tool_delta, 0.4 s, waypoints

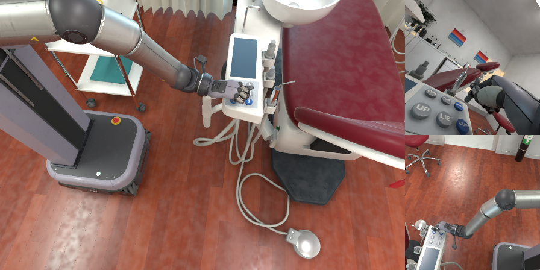R 123 604 417, 70 72 -1, 66 -65 -38, 0, tips 30 69 74, 17 37 100, 5 34 54, -9 32 49. Camera 1411, 0 90 44, 100 0 0

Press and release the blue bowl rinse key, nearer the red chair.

R496492522501501500500t499500499i500499500m500500500r500500500
